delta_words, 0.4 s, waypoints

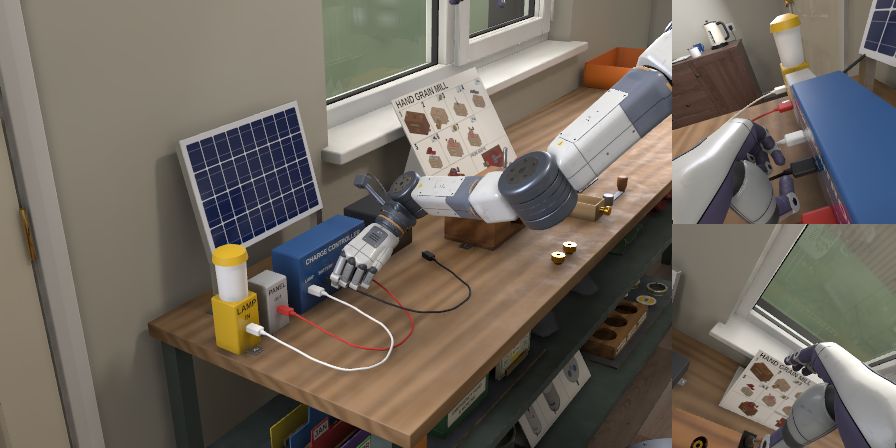R 289 240 1732, 0 100 0, -73 0 68, 96, tips 15 -12 123, 21 106 124, 4 106 125, -13 107 122, -28 104 102. L -18 711 1358, -41 91 8, 50 15 85, 5, tips 18 -32 107, 18 -62 108, 6 -43 74, -10 -41 66, -21 -39 59. Base. Camera 751, -2 39 92, 100 4 0

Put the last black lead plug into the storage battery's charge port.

R right 0t500500500 L right 51 up 21 away 28 tipaway 2 cw 7 tipright 1 open 2t500502500i500499500m500500500r500500500l500500500 B500500499
